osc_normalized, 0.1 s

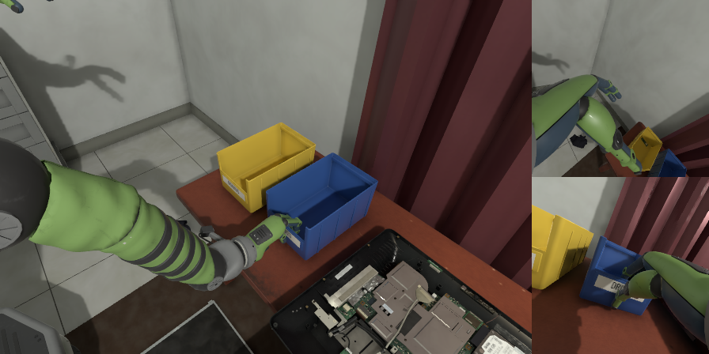R 862 -212 27, 59 10 -80, 81 -12 58, 5, tips 15 33 146, 22 52 143, 6 53 143. L 606 177 523, 69 -43 -58, -48 -87 6, 118, tips 15 27 141, 23 -110 144, 6 -110 144. Camera 533 -563 669, 45 58 -68, 78 -63 -1

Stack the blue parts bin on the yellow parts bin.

[0.001, 0.001, 0.025, 0.000, 0.000, 0.000, 1.00, 0.000, 0.008, -0.003, 0.000, -0.007, -0.005, 0.000, -0.008, -0.003, 0.000, 0.000, 0.000, 0.000, 0.000, 0.000, -1.00, 0.000, 0.000, 0.000, 0.000, 0.000, 0.000, 0.000, 0.000, 0.000]
